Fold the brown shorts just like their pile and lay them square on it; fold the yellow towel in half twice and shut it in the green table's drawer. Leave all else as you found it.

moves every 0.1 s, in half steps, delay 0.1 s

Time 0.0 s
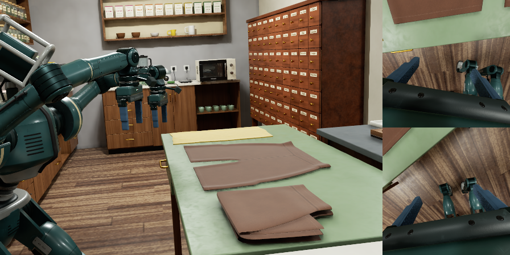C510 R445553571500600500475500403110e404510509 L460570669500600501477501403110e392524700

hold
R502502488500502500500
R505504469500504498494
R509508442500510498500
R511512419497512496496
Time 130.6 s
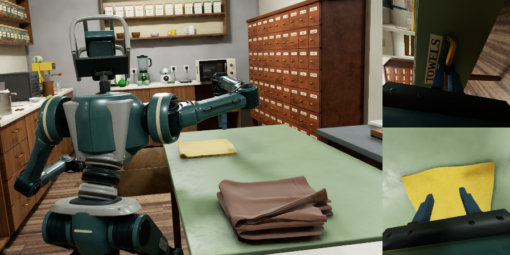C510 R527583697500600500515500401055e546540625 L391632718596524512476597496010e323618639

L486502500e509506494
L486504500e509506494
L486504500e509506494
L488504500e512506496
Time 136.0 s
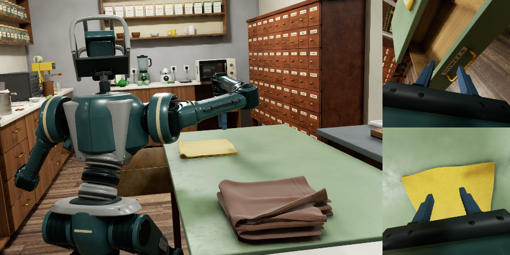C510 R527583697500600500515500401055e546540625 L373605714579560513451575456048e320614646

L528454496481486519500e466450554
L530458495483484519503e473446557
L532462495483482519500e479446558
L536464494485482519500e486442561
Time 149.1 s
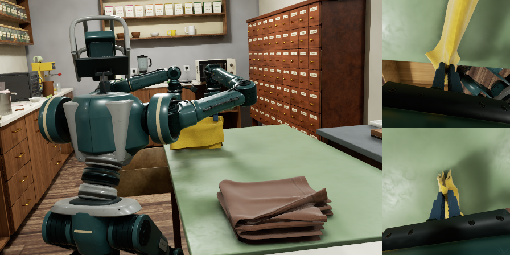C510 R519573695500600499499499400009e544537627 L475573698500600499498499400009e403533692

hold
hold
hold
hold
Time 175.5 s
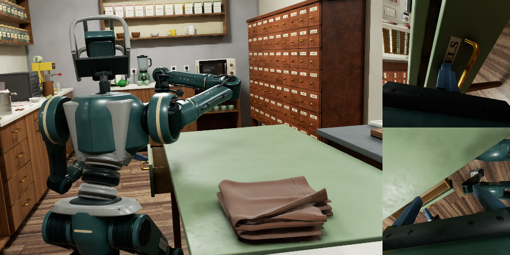C510 R463572674500600500474500403109e532533646 L436624725591541511460591489000e350623657

L537500504
L537500504
L537500506
L535500504
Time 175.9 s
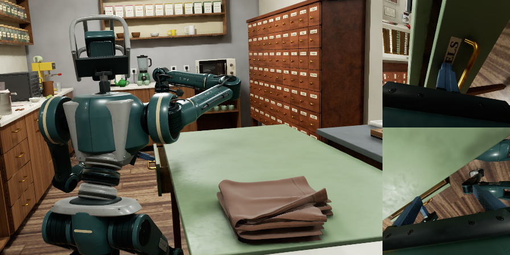C510 R463572674500600500474500403109e532533646 L444624726591541511460591489000e355622660

L529500505
L521500503
L512500502
hold
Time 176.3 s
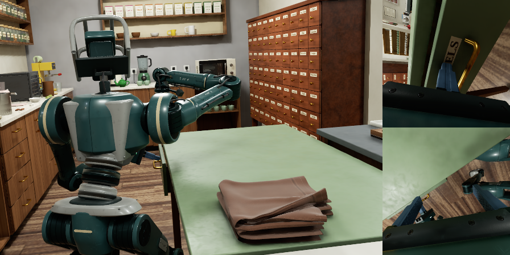C510 R463572674500600500474500403109e532533646 L450624727591541511460591489000e359622662

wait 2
L502500500
L506500501
L512500502
L514500502500498498500
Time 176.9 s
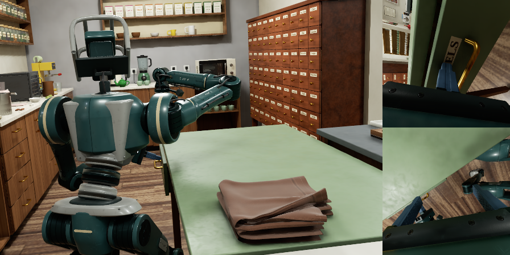C510 R463572674500600500474500403109e532533646 L451624727591541511460591489000e360622662

L512500502
L512500500
L512500502
L512500502
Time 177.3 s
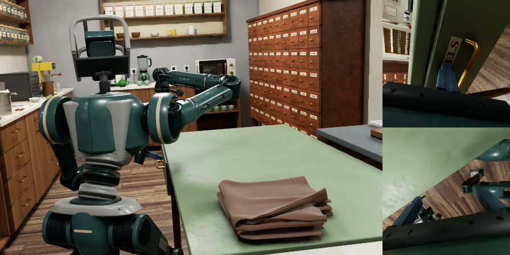C510 R463572674500600500474500403109e532533646 L453624727591540512461591488000e362621662

L512500500
L512500500e514502500
L512500500e516500501
L512500502
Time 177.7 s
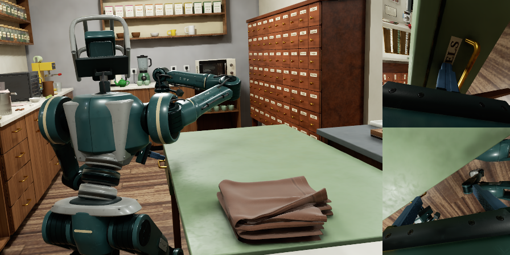C510 R463572674500600500474500403109e532533646 L456624727591540512461591488000e364621662

L512500502
L512500502
L514500502
L500500500
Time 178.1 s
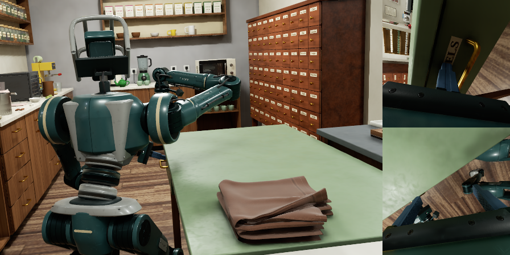C510 R463572674500600500474500403109e532533646 L457624728591540512461591488000e365621663

hold
hold
hold
hold
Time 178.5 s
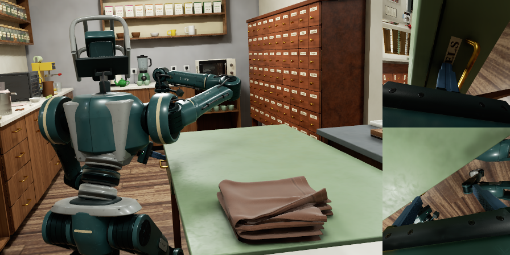C510 R463572674500600500474500403109e532533646 L457624728591540512461591488000e365621663

hold
L486496498
L467490495498500500500
L446484494
L438480492500500502510
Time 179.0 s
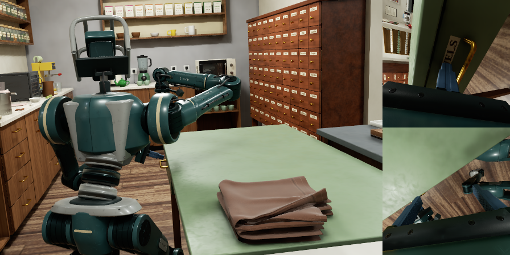C510 R463572674500600500474500403109e532533646 L453623727591540511461591488000e363621662

L442482491500500502508
L450484494500500500519
L459488495
L465488496500502500530
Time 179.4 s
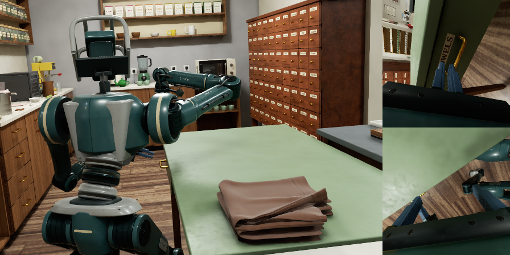C510 R463572674500600500474500403109e532533646 L441619725591541512461591488013e354622660

L469490495e485500494
L469490497500500500528
L473490496
L473490496500500500526
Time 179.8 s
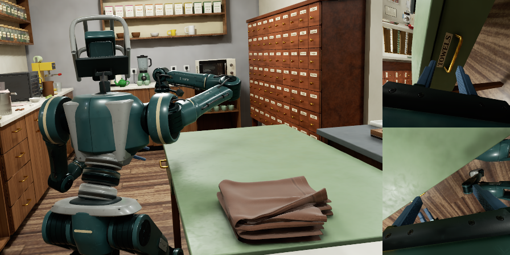C510 R463572674500600500474500403109e532533646 L435617725591541511461591488044e349622659

L475492498
L477492498500500500524
L481494497
L486496498500500500523
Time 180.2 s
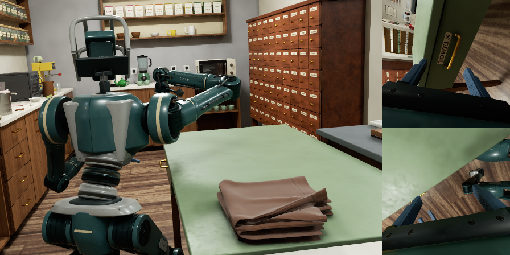C510 R463572674500600500474500403109e532533646 L429615724591541512461591488084e346621658

L490496500
L492496499500500500515
L494498499
hold
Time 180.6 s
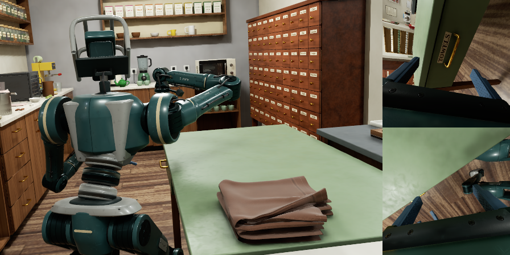C510 R463572674500600500474500403109e532533646 L427614724591541512461591488110e344621658

hold
L500500500
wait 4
L500502500
hold
hold
hold
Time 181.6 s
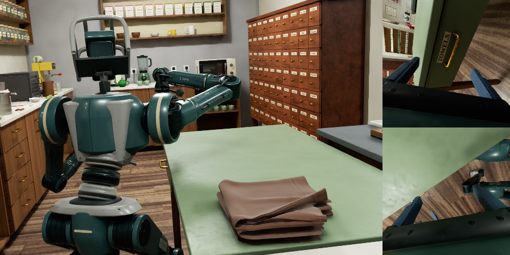C510 R463572674500600500474500403109e532533646 L427614724591541512461591488110e344621657

hold
hold
hold
hold
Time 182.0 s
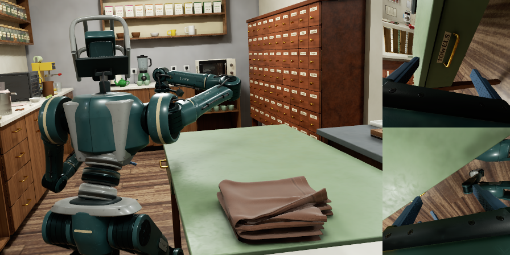C510 R463572674500600500474500403109e532533646 L427614724591541512461591488110e344621657

hold
hold
hold
hold
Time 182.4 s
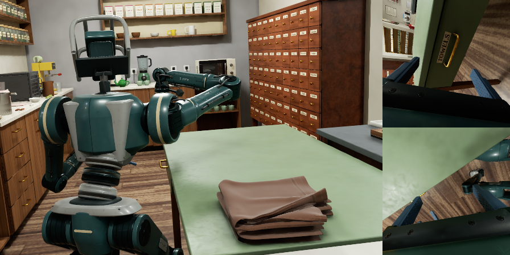C510 R463572674500600500474500403109e532533646 L427614724591541512461591488110e344621657

done
